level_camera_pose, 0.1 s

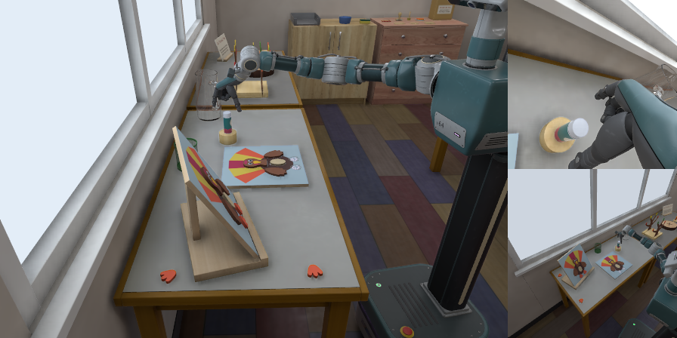R -116 536 1379, 0 100 1, -87 0 49, 72, tips 15 -12 123, 16 105 124, 6 44 74, -10 40 66, -21 39 59. Base. Camera 685, -1 51 86, 100 1 0
R471634595500600501413500549072t500500500i500500500m500500500r500500500l500500500 B500500500

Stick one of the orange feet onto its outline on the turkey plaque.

R472632592500600501413500549067t500505501i499496501l500500499
